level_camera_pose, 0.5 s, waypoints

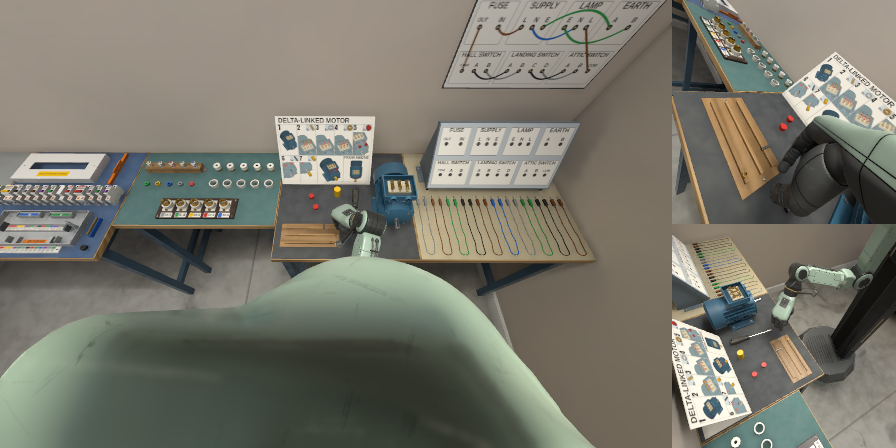R 20 817 421, 0 100 0, -50 0 87, 7, tips 20 37 148, 21 75 150, 8 52 90, -13 49 79. Base. Camera 914, 0 88 48, 100 0 0
R505704355500600500450500587007t500500500i500500500m500500500r500500500 B500500500

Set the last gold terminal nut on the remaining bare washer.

R496719350500600500457500590007t500501500
